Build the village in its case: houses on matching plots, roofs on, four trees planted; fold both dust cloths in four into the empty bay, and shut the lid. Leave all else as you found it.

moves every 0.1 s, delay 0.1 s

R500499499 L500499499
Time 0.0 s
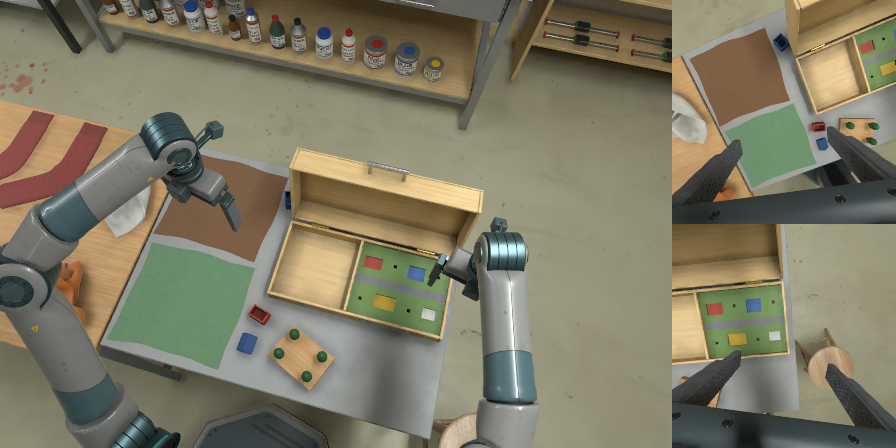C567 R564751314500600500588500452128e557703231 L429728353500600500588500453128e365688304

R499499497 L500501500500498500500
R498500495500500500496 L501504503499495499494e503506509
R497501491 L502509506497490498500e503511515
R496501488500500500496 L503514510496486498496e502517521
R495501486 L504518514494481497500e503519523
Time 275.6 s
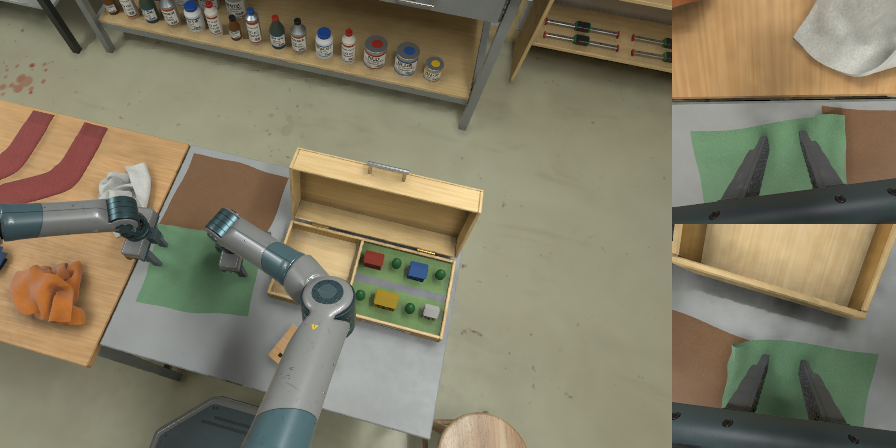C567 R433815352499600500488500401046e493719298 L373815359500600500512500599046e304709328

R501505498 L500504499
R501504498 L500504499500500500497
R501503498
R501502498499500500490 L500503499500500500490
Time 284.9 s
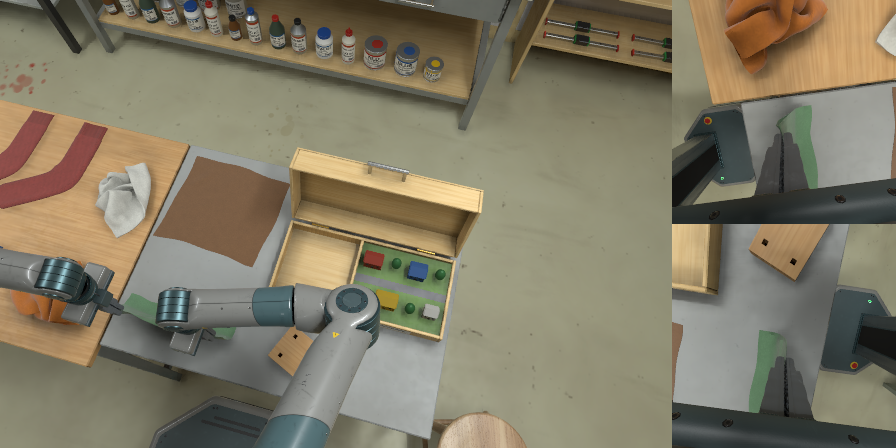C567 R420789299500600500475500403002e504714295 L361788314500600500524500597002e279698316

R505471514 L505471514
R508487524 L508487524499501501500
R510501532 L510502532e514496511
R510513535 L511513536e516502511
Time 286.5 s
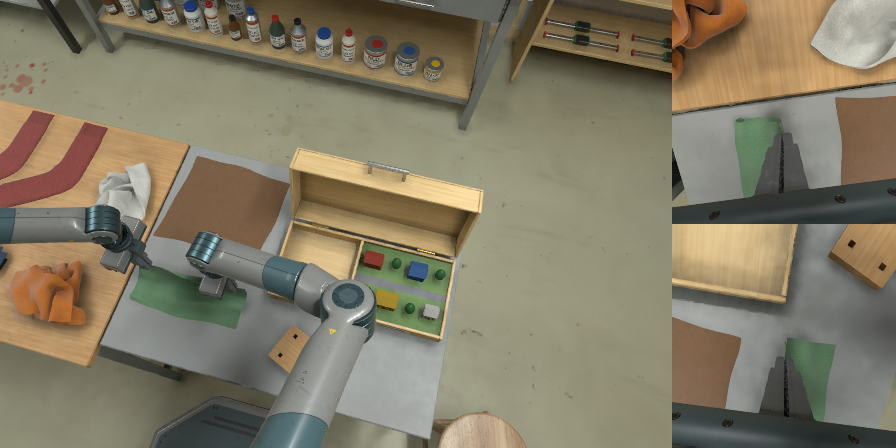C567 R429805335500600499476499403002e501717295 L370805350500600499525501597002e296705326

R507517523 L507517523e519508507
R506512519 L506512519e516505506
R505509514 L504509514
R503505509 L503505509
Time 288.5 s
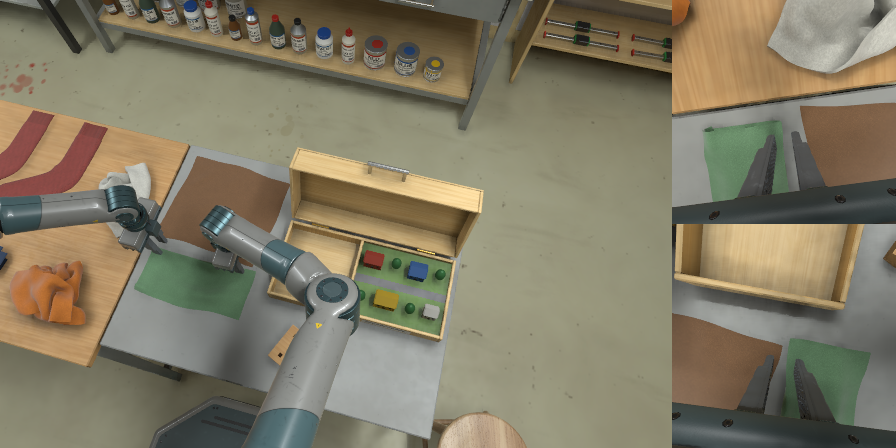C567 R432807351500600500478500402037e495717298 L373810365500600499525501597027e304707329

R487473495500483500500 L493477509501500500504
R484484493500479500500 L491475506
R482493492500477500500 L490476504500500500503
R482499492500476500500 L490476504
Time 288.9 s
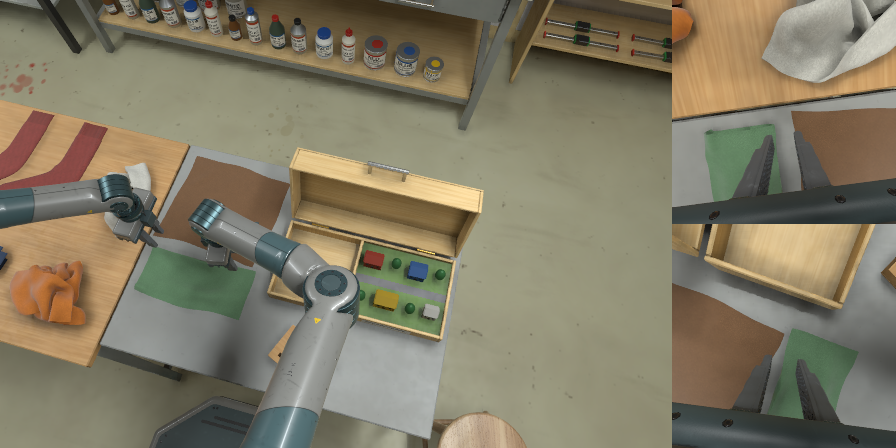C567 R428799350500600500496500400037e494711300 L371804368500600500525500597034e303704329

R482501492500476500504 L488477505500500500503
R482502492500476500500 L486478505
R482502492500476500500 L483482506
R482503492500475500500 L480485507
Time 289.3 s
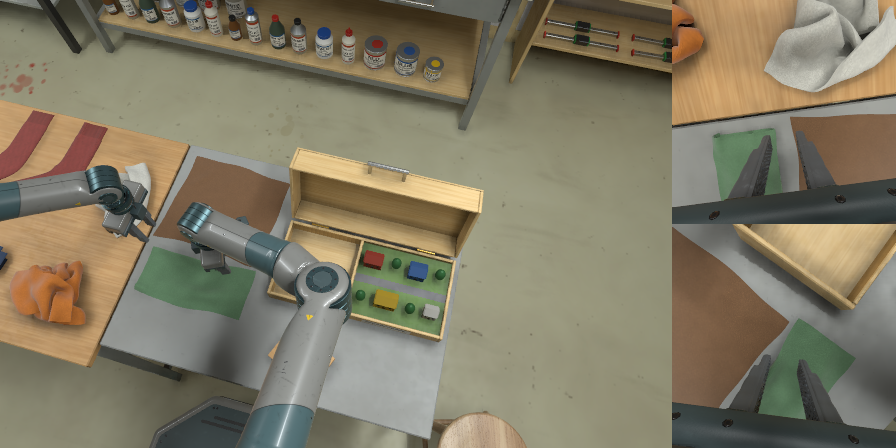C567 R421799348500600500525500403041e490711302 L367797370500600500525500597037e298699328

R482503492500475500500 L478488508
R482503492500475500500 L478490508
R483503492500476500503 L477491508500499501503
R482503492500476500500 L478491508
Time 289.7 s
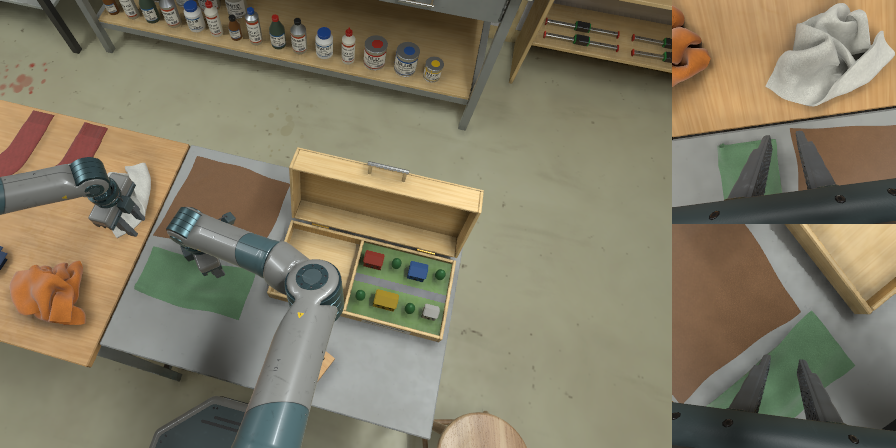C567 R416800346500600500546500411041e487711303 L360794373500600500525500597037e295697327

R482502492500476500503 L477491508
R482502492500476500500 L477491508500500500500
R482502492500475500500 L477491508
R482503491500475500500 L477491508e491493496
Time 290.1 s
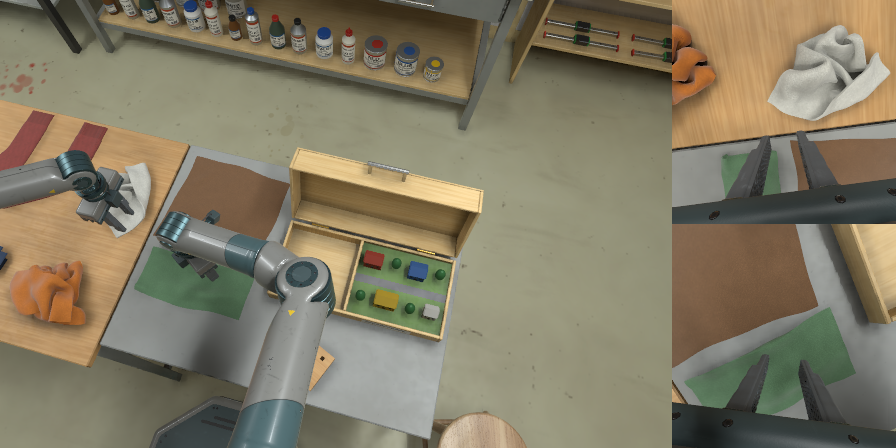C567 R410802344500600500570500429045e482710304 L352792376500600500524500597040e290695325

R483503492500475500500 L477490508500500500503
R482502492500476500500 L477490508
R483502492500477500504 L477491508
R484502492500478500500 L478492507
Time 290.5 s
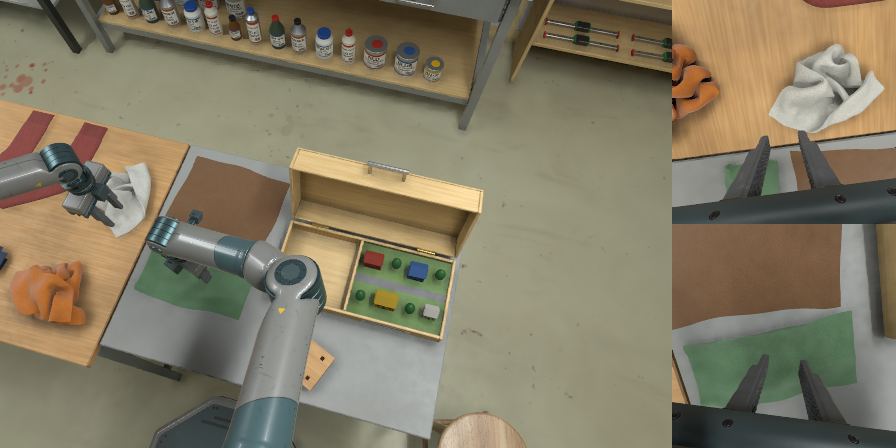C567 R404803342501600500586500449050e477710305 L345789379500600500524500597043e287693323

R485502493500479500500 L480492506
R487502494500481500500 L483493505
R489501495500484500500 L486493505
R491501495500488500500 L489494504
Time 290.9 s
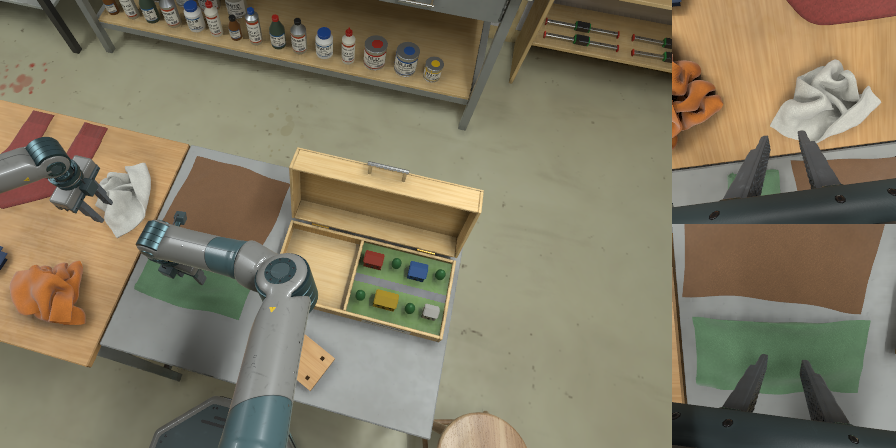C567 R400804340501600500595500468049e473710306 L339787381500600499524501597043e284692321

R494500496500492500500 L493495502
hold
L499498499
hold
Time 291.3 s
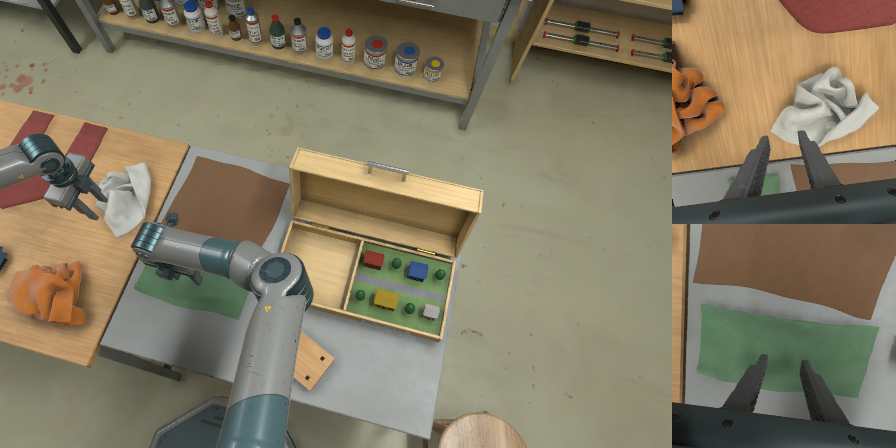C567 R398804339501600500597499475049e472710306 L337786382500600499524500597043e283692321

hold
R501503499
R501507500500499501500
R502513500
R503517501
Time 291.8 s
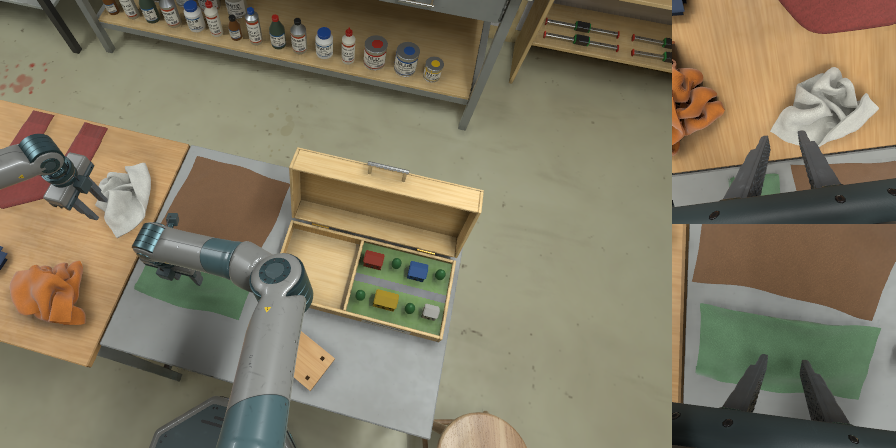C567 R398806340500600500597500476049e472711305 L337786382500600499524500597043e283692321

R503518501
R502517501500499500500
R502514501
R501511500
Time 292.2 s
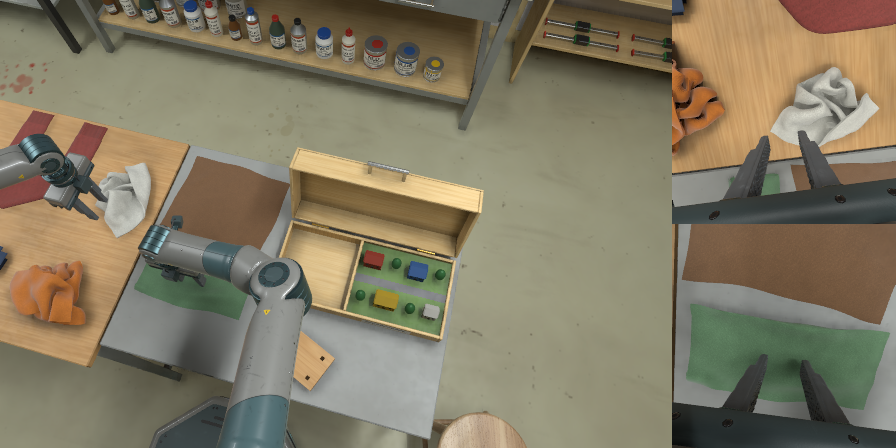C567 R399812340500600500597500476049e471714304 L337786382500600499524500597043e283692321

hold
hold
hold
hold
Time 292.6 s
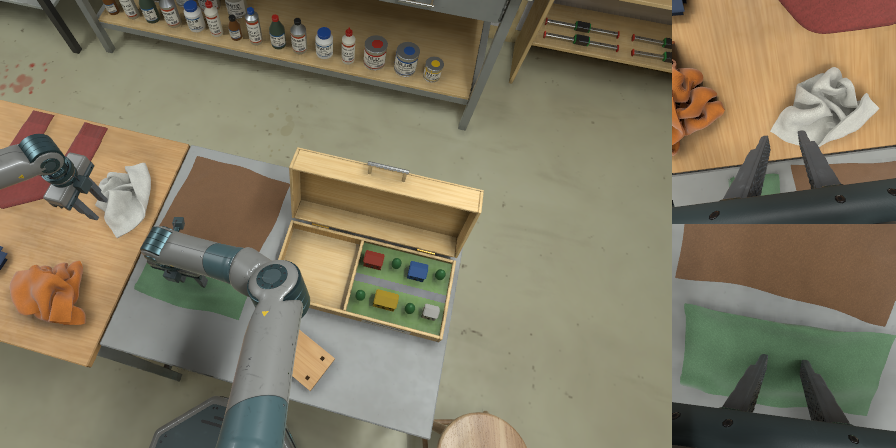C567 R399813340500600500597500477049e470715304 L337786382500600499524500597043e283692321

hold
R501501499
R501503499
R501505499
R501505498
R501505498
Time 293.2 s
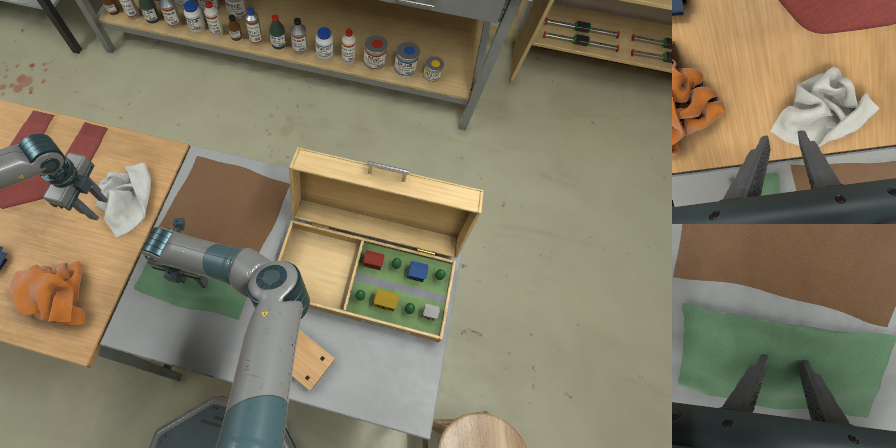C567 R399815340500600500597500477049e470716304 L337786382500600499524500597043e283692321

R501504499
R501504499
R501503499500500500492
hold
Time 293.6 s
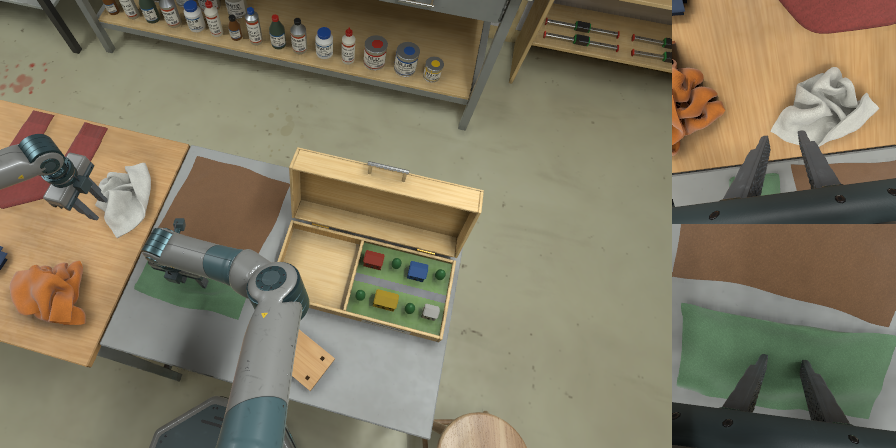C567 R399815340500600500597500477049e470716304 L337786381500600500524500597043e283692321

R501502499500500500490
hold
R501502498500500500509
hold
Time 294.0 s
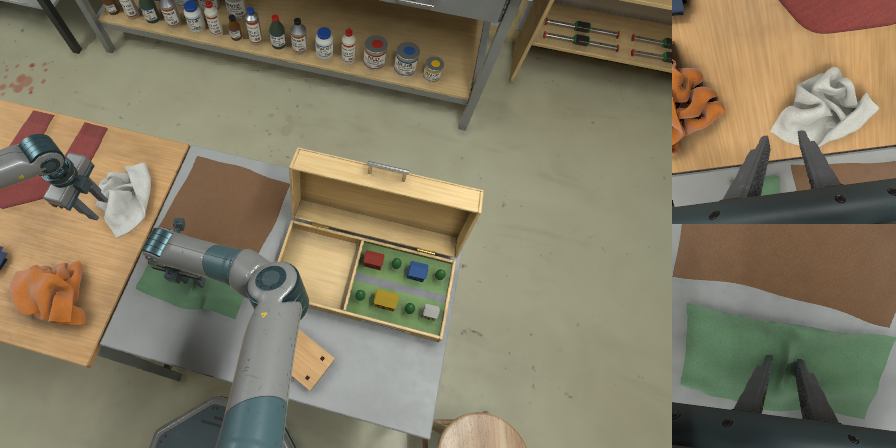C567 R399815341500600500597500477040e470716304 L337786381500600499524500597043e284692321

R501502498500500500492
hold
hold
hold
R502502498500500500495
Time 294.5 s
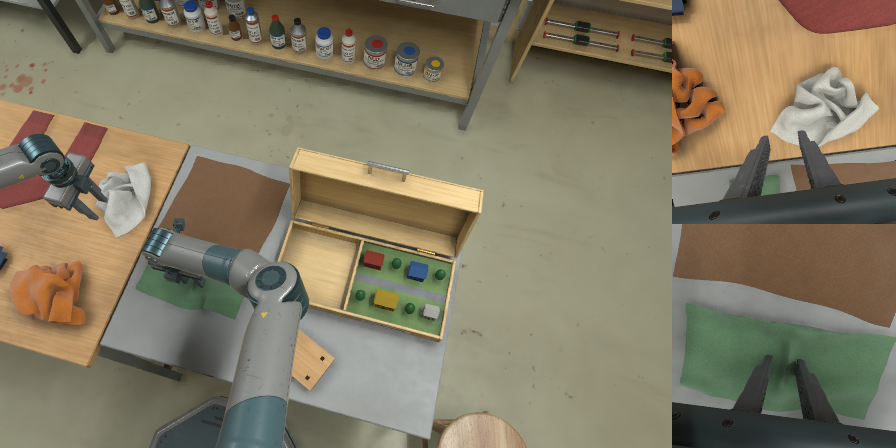C567 R399815341500600500597500477036e470716304 L337786381500600499524500597043e284692321

hold
R502502498500500500493
hold
R501502499500500500494
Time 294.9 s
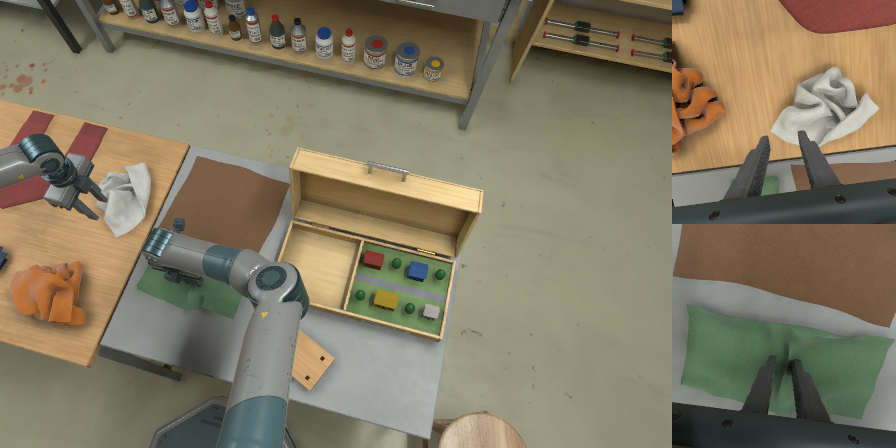C567 R399815340500600500597500477025e470716304 L337786381500600500524500597043e284692321

hold
R501502499500500500493
hold
R501502498500500500496
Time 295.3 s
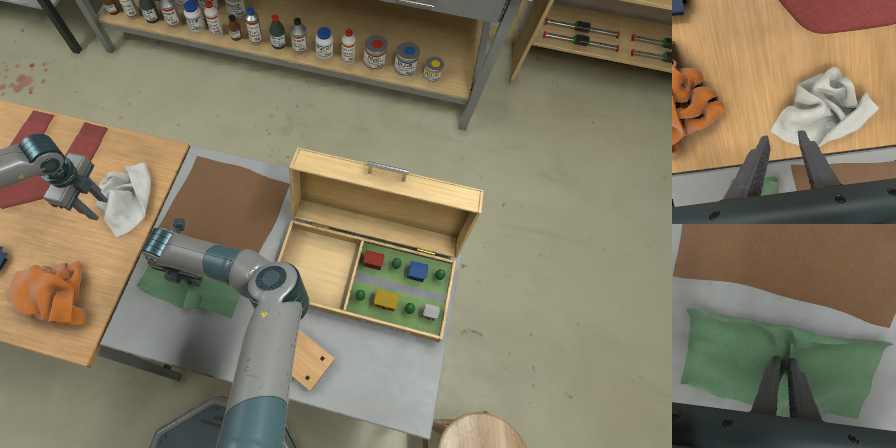C567 R399815341500600500597500477013e470716304 L337786381500600500524500597043e284692321

hold
R501502498500500500495
hold
hold
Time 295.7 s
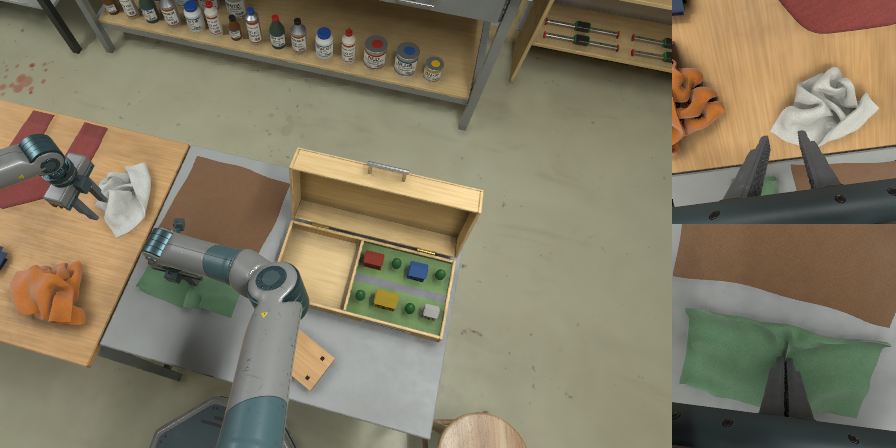C567 R399815340500600500597500477002e470716304 L337786381500600500524500597043e284692321

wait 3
R501497499
R501495499
R501490499500501500500
R501484499
R501480498
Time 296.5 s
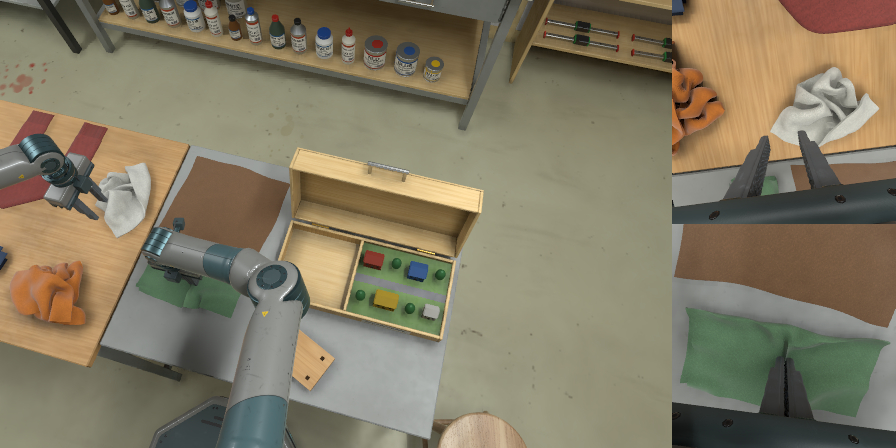C567 R399813341500600500597500477002e470715304 L337786382500600499524501597043e283692321

R501479498
R501480498
R501482499
R501485499
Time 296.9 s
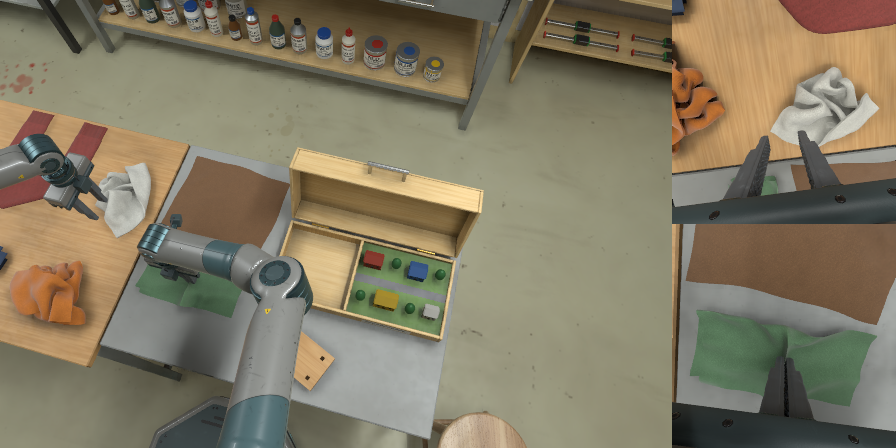C567 R399808340500600500597500476002e472713305 L337786382500600500524500597043e283692321

R501488499
hold
hold
hold
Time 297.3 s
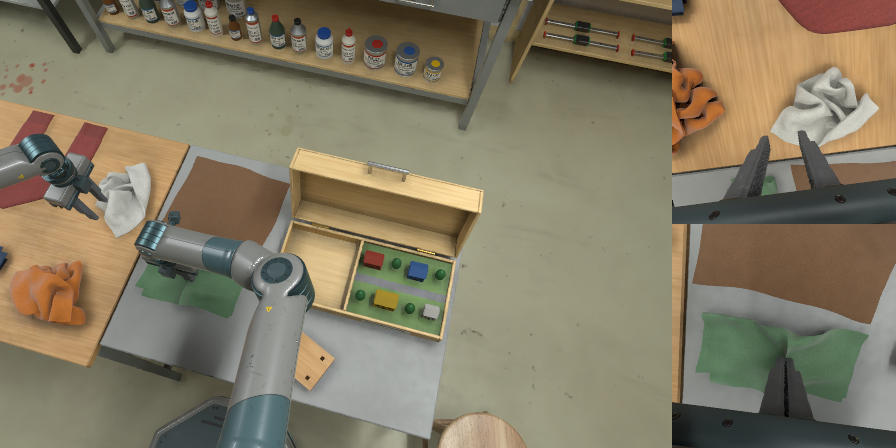C567 R399804340500600500597500476002e473710306 L337786382500600499524500597043e283692321

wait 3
R501504499
R501509499
R501516498
R500520498
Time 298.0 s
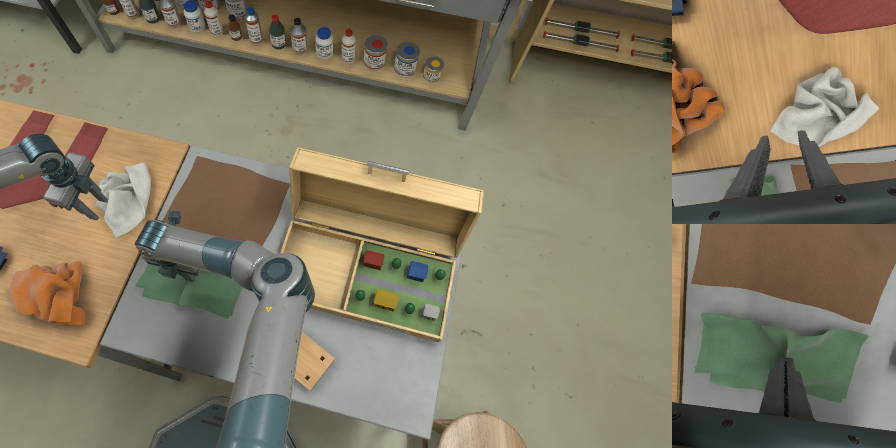C567 R399805340500600500597500476002e472711306 L337786382500600499524500597043e283692321

R500521498
R500518499500501500510
R501514499
R501510499500500500508
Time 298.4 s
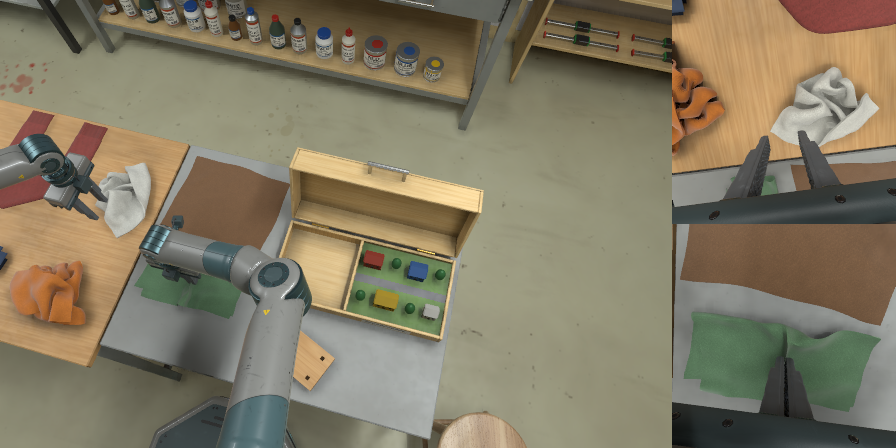C567 R399812340500600500597500476012e470715304 L337786382500600499524500597043e283692321

R501507499
R500505499501500501508
R500503499
R501502499501500500508
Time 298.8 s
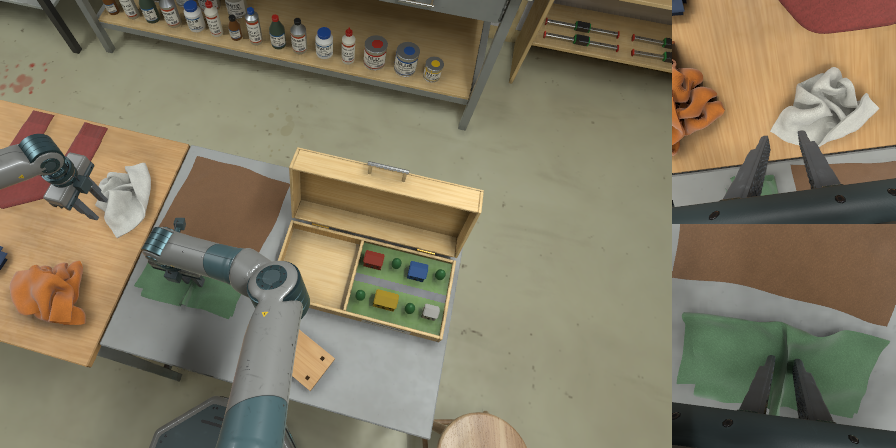C567 R399815340500600500597500476028e470716304 L337786382500600499524500597043e283692321

R501501499500500500500
R501501498500500500509
hold
R501501498500500500508
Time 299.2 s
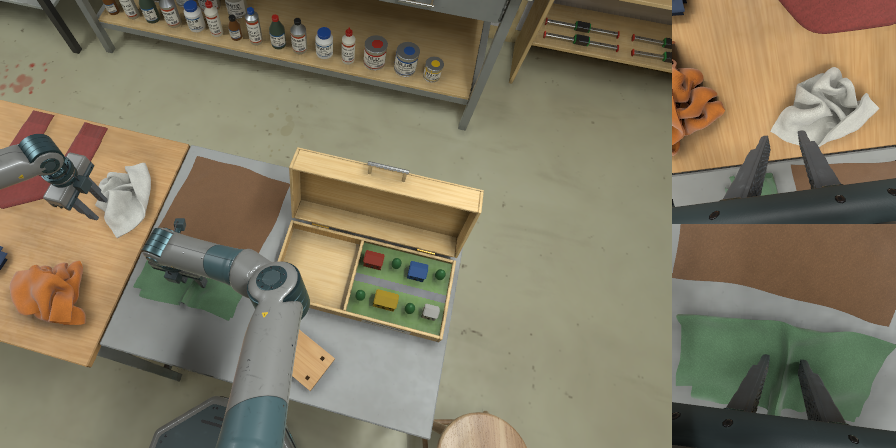C567 R399815340500600500597500476044e470716304 L337786381500600500524500597043e283692321

hold
R502501499500500500508
hold
R502501499500500500508
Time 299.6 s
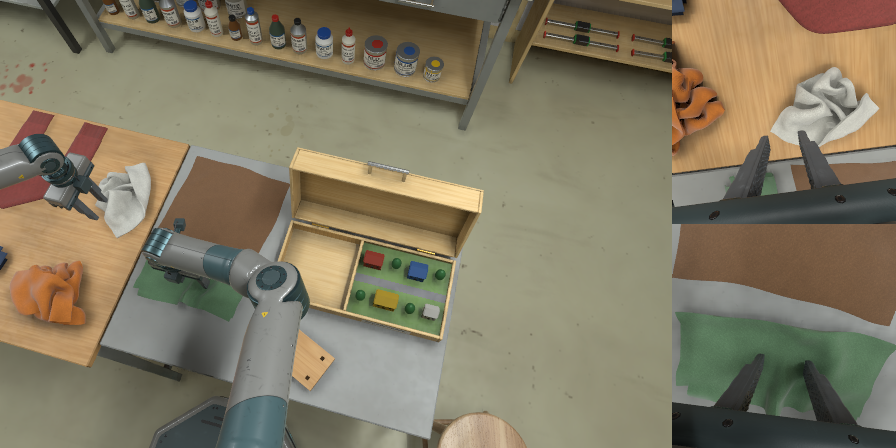C567 R399815340500600500597500476060e470716304 L337786382500600499524500597043e284692321

hold
R502501498500500500509
hold
R502501498500500500508
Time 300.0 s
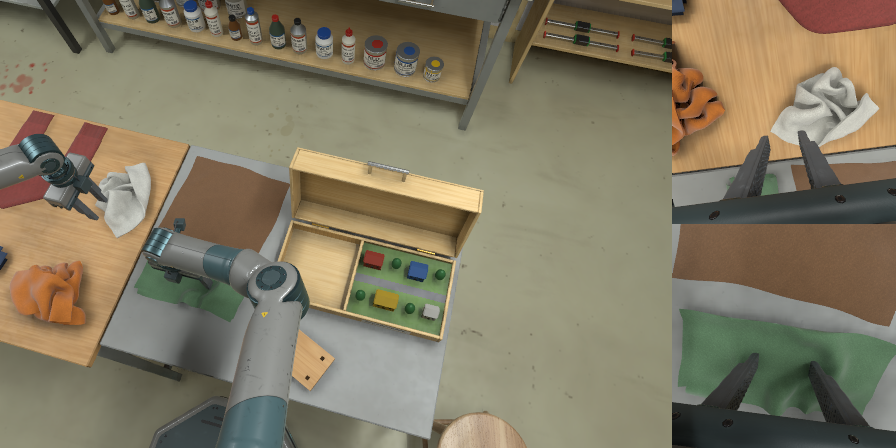C567 R399815340500600500597500476076e470716304 L337786381500600499524500597043e284692321

hold
hold
R501501499
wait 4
R502502499
R502503499
hold
hold
hold
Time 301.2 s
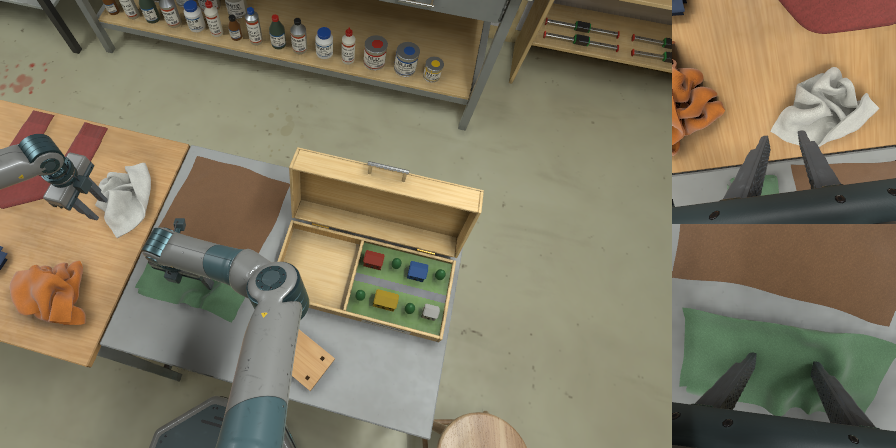C567 R399815340500600500597500476083e470716304 L337786381500600500524500597043e284692321

R502503499500500500492
hold
hold
hold
R501503498500500500495
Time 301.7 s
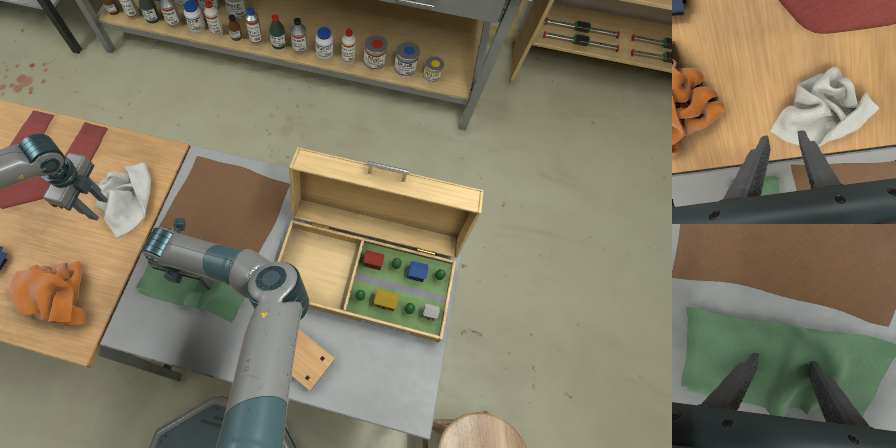C567 R399815341500600500597500476076e470716304 L337786381500600500524500597043e284692321

hold
R501502498
hold
R501503498500500500493
hold
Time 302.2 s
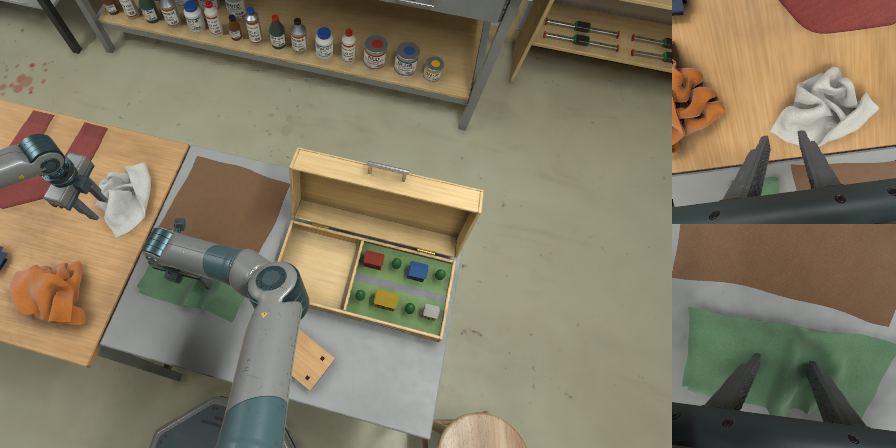C567 R399815341500600500597500476064e470716304 L337786382500600499524500597043e284692321

hold
hold
R501503498500500500494
hold
hold
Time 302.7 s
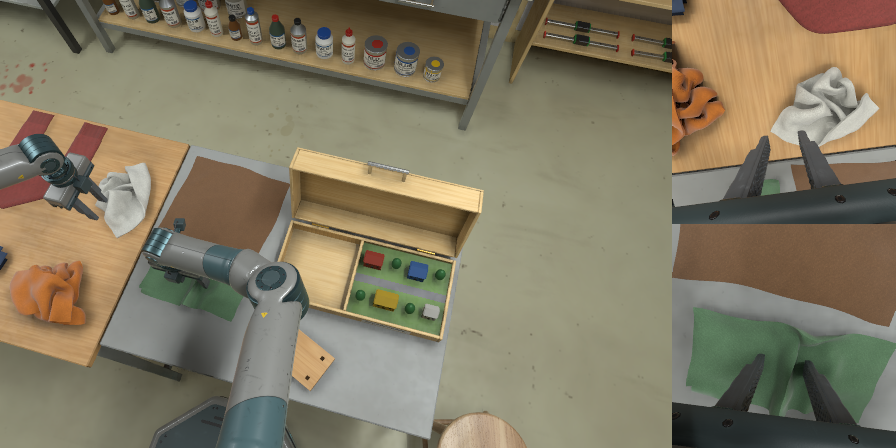C567 R399815341500600500597500476059e470716304 L337786381500600500524500597043e284692321

hold
R502503498500500500493
hold
hold
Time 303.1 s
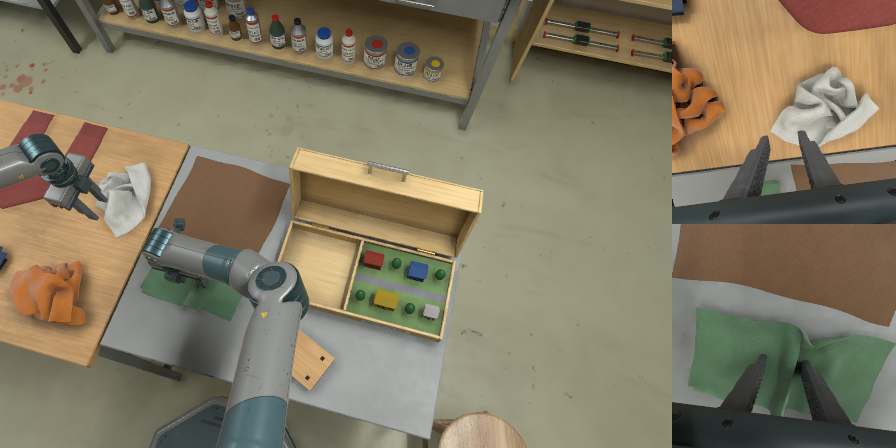C567 R399815340500600500597500476052e470716304 L337786381500600500524500597043e284692321

hold
R501503498500500500495
hold
hold
